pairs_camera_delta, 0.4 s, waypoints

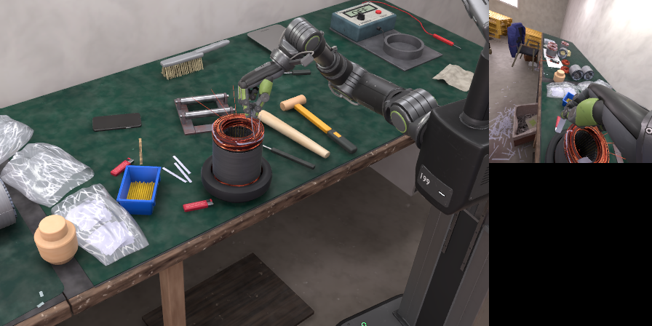R 20 -121 1410, -6 95 30, -100 -4 -7, 0, tips 25 47 112, 25 61 112, 5 44 92, -12 46 64, -26 44 58. Camera 1877, 3 -78 -63

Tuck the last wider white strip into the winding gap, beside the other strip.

position x=+41 y=-28 z=+41 rotation rx=-4.8 ry=+1.2 rz=+0.6 thumb thumb_x=+1 thumb_y=+8 thumb_z=-2 index index_x=-1 index_y=-6 index_z=-2 middle middle_x=+0 middle_y=+2 middle_z=+7 ring ring_x=+0 ring_y=+0 ring_z=+0 little little_x=+0 little_y=+0 little_z=+0
